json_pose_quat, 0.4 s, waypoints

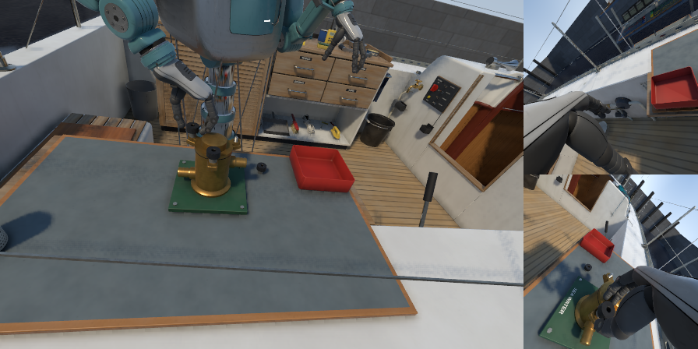R 313 -357 174, -1 -1 -100, 80 60 -1, 34, tips 15 22 124, 24 71 125, 6 71 125. L 369 179 285, 0 0 -100, -100 0 0, 96, tips 15 12 123, 21 -106 124, 4 -106 125. Base. Camera 720 -654 464, -43 65 -63, 73 66 19
{"right": {"position": [0.313, -0.357, 0.174], "rotation": [0.002, -0.447, -0.895, 0.004], "gripper": 0.034, "thumb": [0.015, 0.022, 0.124], "index": [0.024, 0.071, 0.125], "middle": [0.006, 0.071, 0.125]}, "left": {"position": [0.369, 0.179, 0.285], "rotation": [0.000, 0.707, -0.707, 0.000], "gripper": 0.096, "thumb": [0.015, 0.012, 0.123], "index": [0.021, -0.106, 0.124], "middle": [0.004, -0.106, 0.125]}, "base": [0.000, 0.000, 0.000]}

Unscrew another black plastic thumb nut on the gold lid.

{"right": {"position": [0.314, -0.358, 0.175], "rotation": [-0.001, -0.740, -0.673, 0.004], "thumb": [0.016, 0.021, 0.124], "index": [0.023, 0.072, 0.125], "middle": [0.006, 0.072, 0.125]}}
